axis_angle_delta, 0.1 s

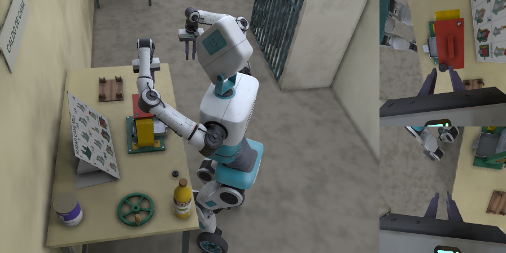R 359 -330 1085, 0 0 -100, 87 50 0, 24. L 479 -36 1055, 0 0 -100, 83 55 0, 39. Base. Camera -179 1175 2251, 22 -64 -73, -93 -37 4

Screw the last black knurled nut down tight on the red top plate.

right position: 0.0 0.0 0.0
left position: 0.0 0.0 1.8; rotation: 0.77 0.16 0.62 0.1
base: 0.0 0.0 0.0
